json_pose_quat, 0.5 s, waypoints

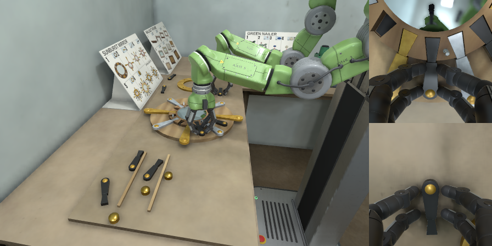R 402 -279 837, 0 -1 -100, 100 -1 0, 28, tips 18 -22 147, 18 22 146, -18 22 147, -18 -22 147. L 462 117 850, 0 0 -100, -92 -40 0, 11, tips 18 14 145, 18 -13 145, -18 -17 146, -18 17 146. Base. Camera 398 822 1304, 15 -84 -52, -98 -17 0
{"right": {"position": [0.402, -0.279, 0.837], "rotation": [0.001, 0.711, 0.703, -0.003], "gripper": 0.028, "thumb": [0.018, -0.022, 0.147], "index": [0.018, 0.022, 0.146], "middle": [-0.018, 0.022, 0.147], "ring": [-0.018, -0.022, 0.147]}, "left": {"position": [0.462, 0.117, 0.850], "rotation": [0.001, 0.836, -0.549, -0.002], "gripper": 0.011, "thumb": [0.018, 0.014, 0.145], "index": [0.018, -0.013, 0.145], "middle": [-0.018, -0.017, 0.146], "ring": [-0.018, 0.017, 0.146]}, "base": [0.000, 0.000, 0.000]}

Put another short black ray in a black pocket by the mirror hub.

{"right": {"position": [0.402, -0.278, 0.836], "rotation": [0.001, 0.708, 0.706, -0.003], "gripper": 0.005, "thumb": [0.018, -0.012, 0.145], "index": [0.018, 0.011, 0.143], "middle": [-0.018, 0.010, 0.144], "ring": [-0.018, -0.009, 0.144]}, "left": {"rotation": [0.001, 0.840, -0.543, -0.003], "gripper": 0.018, "thumb": [0.018, 0.018, 0.145], "index": [0.018, -0.016, 0.146], "middle": [-0.018, -0.021, 0.147], "ring": [-0.018, 0.021, 0.146]}}
